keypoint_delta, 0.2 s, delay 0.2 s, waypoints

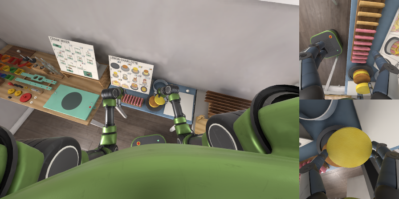R 99 840 396, 1 100 0, 83 -1 -56, 102, tips 0 -60 146, 12 59 147, -12 59 147. L -226 790 365, 0 100 0, 29 0 96, 116, tips 0 67 145, 12 -66 146, -12 -66 146. Base. Camera 933, 0 91 42, 100 0 0

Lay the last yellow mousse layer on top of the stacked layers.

R450500495503500480493502520t500504501i500497501m500496501 L499500500503500505500501496t500500500i500500500m500500500 B500500500
